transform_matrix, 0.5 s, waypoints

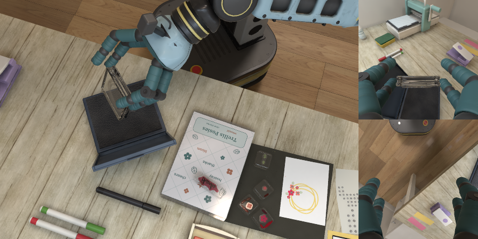R 408 54 253, 0 0 -100, 0 100 0, 112, tips 19 -66 131, 19 66 131, -19 66 131, -19 -66 131. L 459 394 203, 88 3 -48, 6 -100 4, 67, tips 19 42 131, 19 -41 131, -19 -42 131, -19 43 131. Camera 486 663 738, -15 -30 -94, -90 44 1
right matrix: -1.000 0.000 -0.001 0.408 0.000 1.000 -0.002 0.054 0.001 -0.002 -1.000 0.253; gripper: 0.112; thumb: 0.019 -0.066 0.131; index: 0.019 0.066 0.131; middle: -0.019 0.066 0.131; ring: -0.019 -0.066 0.131
left matrix: 0.475 0.061 0.878 0.459 0.065 -0.997 0.034 0.394 0.878 0.041 -0.478 0.203; gripper: 0.067; thumb: 0.019 0.042 0.131; index: 0.019 -0.041 0.131; middle: -0.019 -0.042 0.131; ring: -0.019 0.043 0.131

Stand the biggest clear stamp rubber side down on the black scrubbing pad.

right matrix: -1.000 -0.001 0.000 0.408 -0.001 1.000 -0.001 0.054 0.000 -0.001 -1.000 0.253
left matrix: 0.450 -0.123 0.884 0.453 -0.056 -0.992 -0.110 0.370 0.891 0.000 -0.454 0.140; index: 0.019 -0.042 0.131; middle: -0.019 -0.030 0.131; ring: -0.019 0.030 0.130
